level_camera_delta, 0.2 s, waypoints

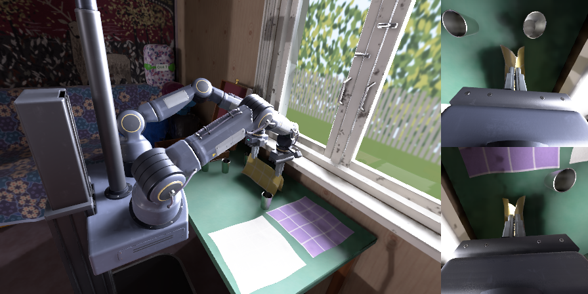R 307 555 870, 0 100 0, -87 0 -50, 2. L 215 556 1029, 0 100 0, 87 0 49, 2. Base. Camera 669, 3 45 89, 100 -6 0

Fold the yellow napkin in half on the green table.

R499492502500499500498 L498492501500499500498 B500500500
